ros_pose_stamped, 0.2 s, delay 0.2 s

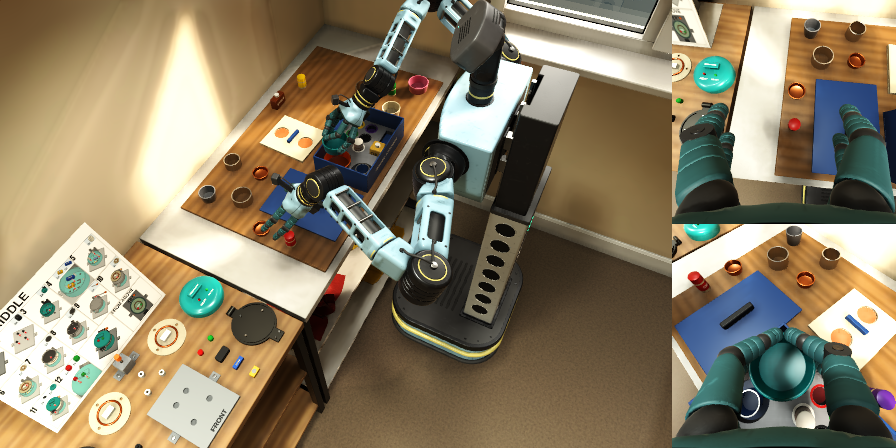R 447 83 151, 47 52 -71, 73 -68 0, 0, tips 19 -8 131, 19 8 131, -19 43 132, -19 -48 132. L 403 417 211, 61 5 -79, 9 -100 0, 112, tips 19 66 131, 19 -66 131, -19 -66 131, -19 66 131. Base. Camera -178 1031 1316, 32 -47 -82, -88 -47 -7
right_pose: {position: {x: 0.4470, y: 0.0835, z: 0.1507}, orientation: {x: -0.848, y: -0.370, z: -0.347, w: 0.154}}
right_gripper: {position: 0.0003}
right_thumb: {thumb_x: 0.0186, thumb_y: -0.0084, thumb_z: 0.1311}
right_index: {index_x: 0.0186, index_y: 0.0081, index_z: 0.1311}
right_middle: {middle_x: -0.0186, middle_y: 0.0428, middle_z: 0.1318}
right_ring: {ring_x: -0.0186, ring_y: -0.0477, ring_z: 0.1321}
left_pose: {position: {x: 0.4027, y: 0.4173, z: 0.2109}, orientation: {x: -0.945, y: -0.043, z: -0.324, w: 0.013}}
left_gripper: {position: 0.1117}
left_thumb: {thumb_x: 0.0186, thumb_y: 0.0661, thumb_z: 0.1310}
left_index: {index_x: 0.0186, index_y: -0.0661, index_z: 0.1310}
left_middle: {middle_x: -0.0186, middle_y: -0.0661, middle_z: 0.1310}
left_ring: {ring_x: -0.0186, ring_y: 0.0661, ring_z: 0.1310}
base: {forward: 0.0000, left: 0.0000, turn_left: 0.000}

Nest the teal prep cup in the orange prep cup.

right_pose: {position: {x: 0.4475, y: 0.0825, z: 0.1199}, orientation: {x: -0.844, y: -0.375, z: -0.351, w: 0.153}}
right_gripper: {position: 0.0000}
right_thumb: {thumb_x: 0.0186, thumb_y: -0.0077, thumb_z: 0.1316}
right_index: {index_x: 0.0186, index_y: 0.0078, index_z: 0.1310}
right_middle: {middle_x: -0.0186, middle_y: 0.0366, middle_z: 0.1318}
right_ring: {ring_x: -0.0186, ring_y: -0.0431, ring_z: 0.1325}
left_pose: {position: {x: 0.4027, y: 0.4173, z: 0.2110}, orientation: {x: -0.945, y: -0.042, z: -0.324, w: 0.013}}
base: {forward: 0.0000, left: -0.0001, turn_left: 0.000}
